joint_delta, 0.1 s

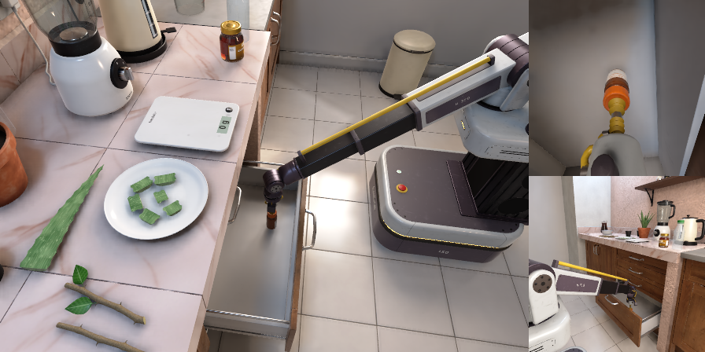R joints -22 64 178 186 0 -64 -68, 750 282 289, -1 0 -100, -100 0 1, 0. Torso joints 357. Camera 695 1049 1424, 8 -64 -77, -99 -14 2

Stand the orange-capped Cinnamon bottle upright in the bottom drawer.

R500500500500500500500540
